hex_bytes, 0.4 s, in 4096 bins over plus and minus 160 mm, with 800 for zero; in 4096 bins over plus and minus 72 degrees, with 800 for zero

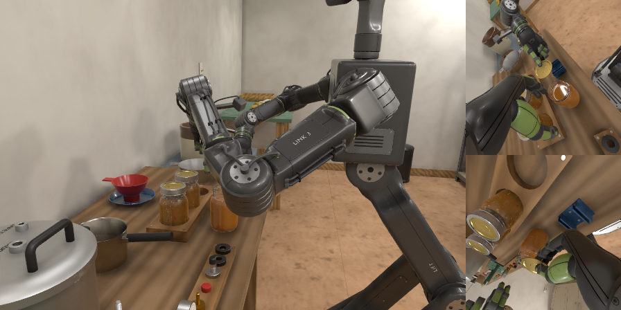R -4 348 1071, -20 4 -98, 0 100 4, 0, tips 15 39 124, 24 53 125, 7 52 126, -10 43 56, -22 42 51. L -54 292 919, -2 99 -10, -19 -10 -98, 66, tips 15 -6 125, 23 -87 126, 6 -87 126, -10 -40 66, -22 -39 60. Base. Camera 500, 0 27 96, 100 -1 0

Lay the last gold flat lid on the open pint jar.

7F98148707F480E800FFF8008008008008008008008008008008008008008008008227B38487F88038044FA800800800800800800800800800800800800800800800800800800
